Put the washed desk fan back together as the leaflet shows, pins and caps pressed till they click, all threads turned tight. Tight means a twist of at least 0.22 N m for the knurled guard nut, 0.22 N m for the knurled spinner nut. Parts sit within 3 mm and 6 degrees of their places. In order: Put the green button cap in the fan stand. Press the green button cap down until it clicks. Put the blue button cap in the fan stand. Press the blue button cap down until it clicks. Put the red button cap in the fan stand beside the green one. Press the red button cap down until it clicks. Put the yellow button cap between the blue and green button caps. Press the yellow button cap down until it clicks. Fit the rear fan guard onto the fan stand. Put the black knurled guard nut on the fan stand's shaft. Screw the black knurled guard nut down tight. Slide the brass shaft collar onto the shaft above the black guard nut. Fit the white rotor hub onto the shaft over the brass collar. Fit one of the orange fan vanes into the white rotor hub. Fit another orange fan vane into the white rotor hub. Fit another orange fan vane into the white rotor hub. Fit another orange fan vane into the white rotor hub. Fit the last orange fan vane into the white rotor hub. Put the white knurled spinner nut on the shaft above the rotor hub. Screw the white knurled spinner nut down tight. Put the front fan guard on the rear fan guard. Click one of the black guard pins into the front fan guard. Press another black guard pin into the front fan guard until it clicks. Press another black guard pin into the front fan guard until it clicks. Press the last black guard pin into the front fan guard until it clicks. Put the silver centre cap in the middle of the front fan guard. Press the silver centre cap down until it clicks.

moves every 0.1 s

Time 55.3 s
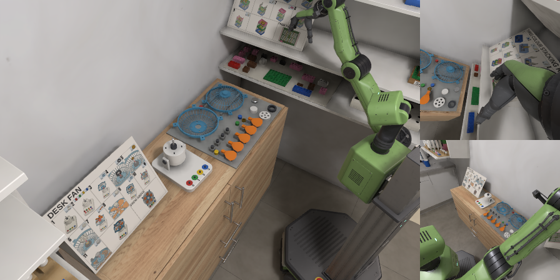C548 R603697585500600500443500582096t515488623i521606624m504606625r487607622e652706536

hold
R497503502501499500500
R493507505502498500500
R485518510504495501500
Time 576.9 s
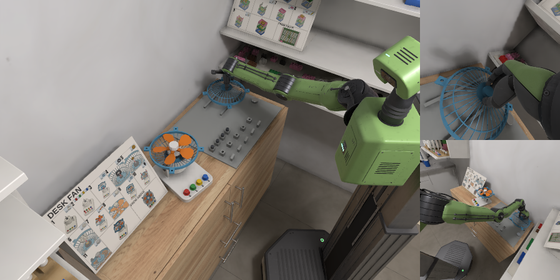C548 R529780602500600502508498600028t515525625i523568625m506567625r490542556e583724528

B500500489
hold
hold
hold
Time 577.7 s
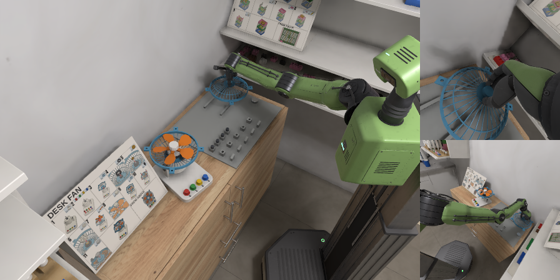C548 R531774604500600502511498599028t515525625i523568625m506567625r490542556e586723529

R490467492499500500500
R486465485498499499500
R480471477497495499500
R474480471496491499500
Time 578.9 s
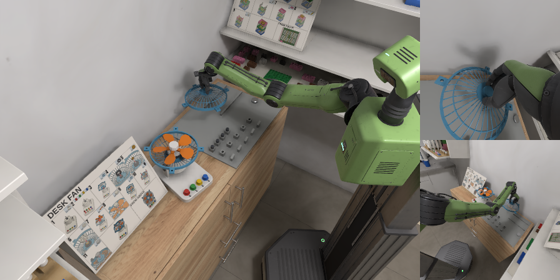C548 R499757565506599491466510594028t515525625i523568625m506567625r490542556e572724517

R473491460498485500500
R474490460498486500500
R475489459498486501500
R476488459499485501500
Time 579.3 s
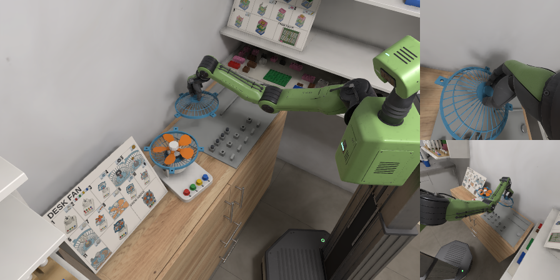C548 R488753548507599490447512584028t515525625i523568625m506567625r490542556e566725510

R478486458500484501500
R479485458500485501500
R480485458499485501500
R481484458500485501500
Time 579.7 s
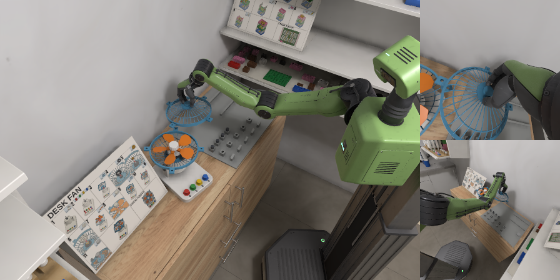C548 R481748533508599492431511572028t515525625i523568625m506567625r490542556e560725502

R482482457500485502500
R484481457500485502500
R486480457501485502500
R486479457501485503500
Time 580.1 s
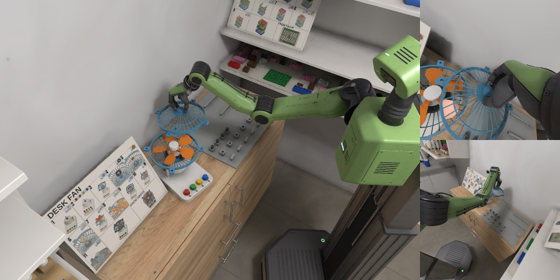C548 R473739513506600495415508552028t515525625i523568625m506567625r490542556e556724493

R488479457501485503500
R490480456502484503500
R491482457502484503500
R492487458502485503500
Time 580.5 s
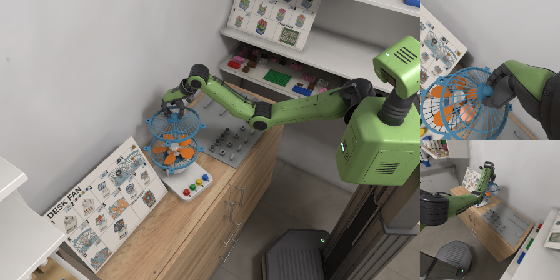C548 R469731495503600499405503532028t515525625i523568625m506567625r490542556e552722484

R494498464501488503500
R495511471501490503500
R497525480501493502500
R499535487500496501500
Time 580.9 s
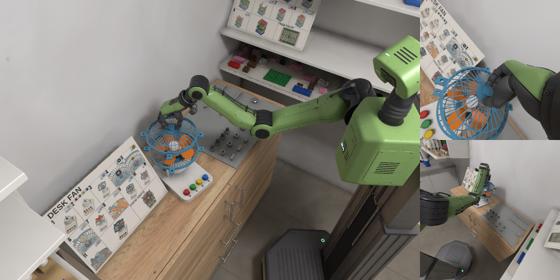C548 R467736485499600501402499520028t515525625i523568625m506567625r490542556e553727477

R501537493
R501531498
R501521500
R500513500
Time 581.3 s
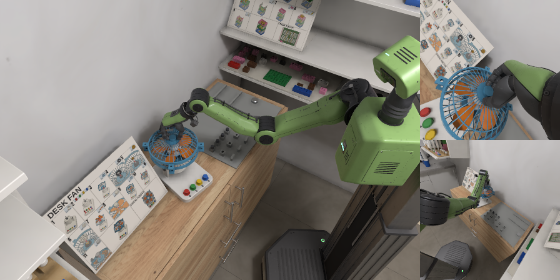C548 R467749484499600500402499519028t515525625i523568625m506567625r490542556e557733476

R500506500
hold
hold
R500499500
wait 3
R501499500
hold
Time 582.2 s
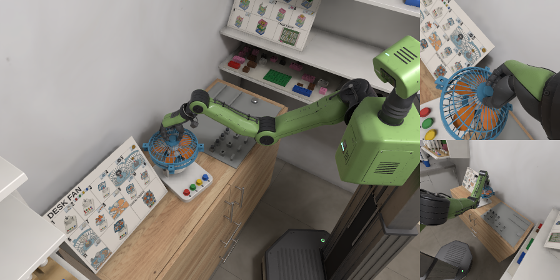C548 R467750484499600500402499519028t515525625i523568625m506567625r490542556e557734476

hold
hold
R500501502501499501500t502517496i500495499r500501500
R501502503
R501504502
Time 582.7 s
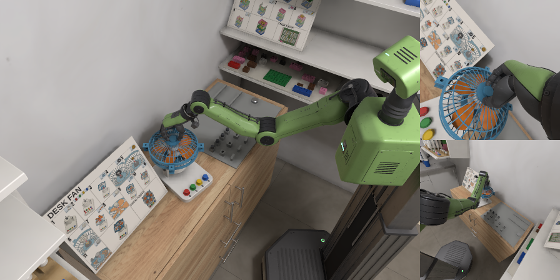C548 R467751484499600501402498518028t515525625i524568625m506568625r490543556e558735476

R501506501500500500500
R500506500
R500505500
R500503499
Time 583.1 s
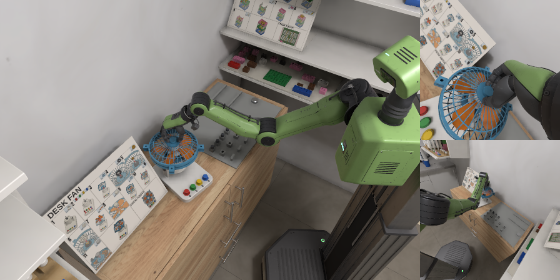C548 R468754485499600502402498518028t515525625i524568625m506568625r490543556e559736476

R500503499
R500502500
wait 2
R500500500
hold
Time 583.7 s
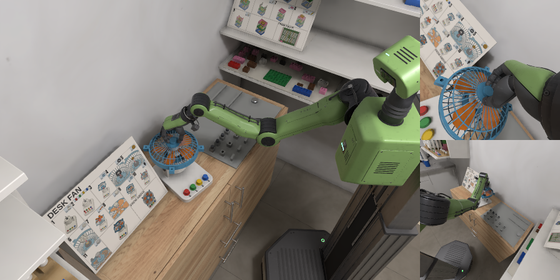C548 R467754485499600502402499518029t515524625i525568625m506568625r490543556e559736476

hold
Rt501508498i500497499m500496498
Rt500499500i500499500m500499500
Rt500498500i500502500m500502500
Rt500497500i500503500m500503500
Rt500497500i500504500m500504500
Ri500502500m500502500r500499503
Rt500499500r500498506
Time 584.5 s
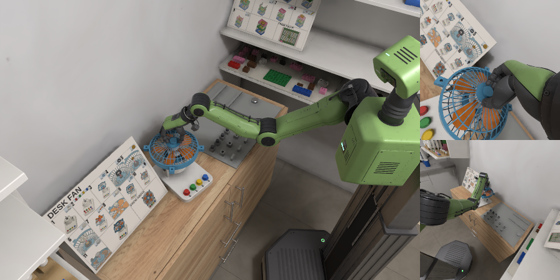C548 R467754485499600502402498518035t515521625i525571625m506571625r490543556e559736476

Rt500501500r500497507
Rr500499505
Rr500499503
Rr500500501
